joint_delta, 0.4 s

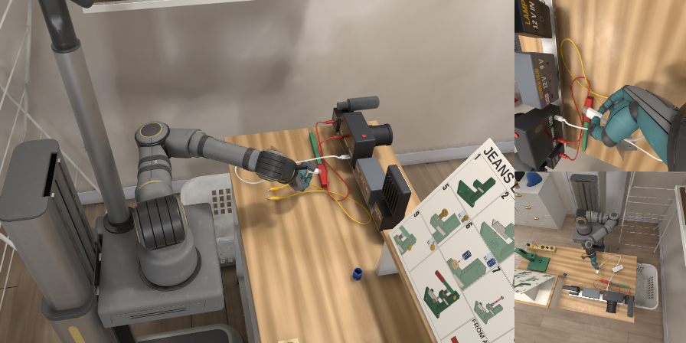R joints -99 90 -96 135 128 84 94, 456 207 106, 69 70 -18, -4 -20 -98, 0, tips 17 30 91, 16 45 92, 6 38 52. Torso joints 542. Base. Camera 155 -694 1030, 12 70 -70, 99 -17 0

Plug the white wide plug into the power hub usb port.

R734471645293656552354501t503523484i506478480 T498
